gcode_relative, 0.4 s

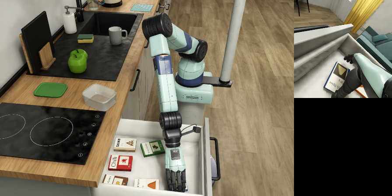R 45 619 40, -5 -1 -100, -23 97 0, 96, tips 15 -17 121, 21 110 122, 4 111 122, -13 111 119, -28 109 99. Camera 67 1335 975, 12 -79 -60, -99 -14 -1

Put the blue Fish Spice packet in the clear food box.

G91 G1 X0.0 Y-0.2 Z-15.1
